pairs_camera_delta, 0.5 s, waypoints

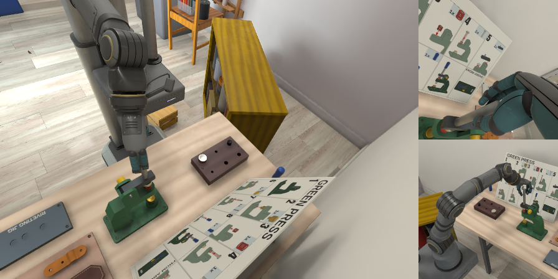R -145 44 457, -14 61 78, 15 79 -60, 17, tips 12 25 105, 20 53 105, 6 55 106. Base. Camera 672, 12 -59 -80

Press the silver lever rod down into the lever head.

position x=+6 y=-28 z=-36 rotation rx=+1.4 ry=+1.0 rz=-0.6 grip=+1 thumb thumb_x=+0 thumb_y=-1 thumb_z=+0 index index_x=+0 index_y=+1 index_z=+0 middle middle_x=+0 middle_y=-1 middle_z=-1 | base forward=+0 left=+0 turn_left=+0.0
